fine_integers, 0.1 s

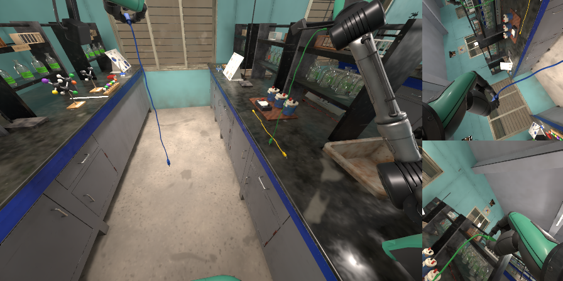R 597 -456 556, 71 -53 -47, 40 -24 88, 1, tips 16 35 124, 17 57 125, 7 45 63, -11 43 56, -22 42 51. L 586 128 571, 88 32 -34, -34 94 0, 1, tips 15 -35 124, 16 -58 125, 7 -45 64, -10 -42 57, -22 -42 52. Base. Head -8 38. Camera 96 -12 558, 77 -11 -63, -14 -99 0
59676,-45554,55645,18524,9894,5383,71,1614,3511,12428,1730,5660,12537,657,4504,6264,-1053,4316,5569,-2222,4185,5089,58609,12829,57136,-3314,18998,2315,141,1529,-3492,12395,1590,-5757,12538,680,-4509,6386,-995,-4224,5726,-2183,-4162,5179,0,0,0,-1391,6621

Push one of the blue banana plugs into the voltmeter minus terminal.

60378,-50095,55401,18821,9088,4925,44,1886,5022,11921,1896,4112,11929,652,4509,6302,-1027,4277,5568,-2148,4098,5159,58598,12788,57169,-3314,18999,2317,0,1612,-4217,12199,1696,-5082,12321,663,-4512,6329,-1004,-4221,5718,-2125,-4126,5134,3,-4,0,-1384,6620
